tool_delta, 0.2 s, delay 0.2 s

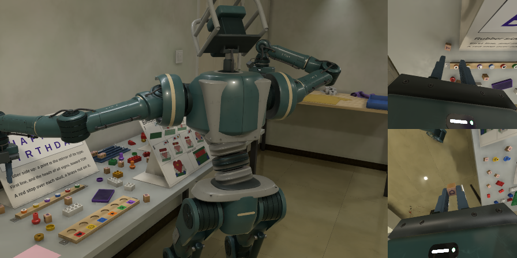R 309 287 1679, -1 100 0, -82 -1 57, 19. L -634 519 1153, 1 100 -1, 68 0 73, 34. Base. Camera 633, 1 27 96, 100 -2 0

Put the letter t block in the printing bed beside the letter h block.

R500500500500500500491 L502483544501501500500 B500500500
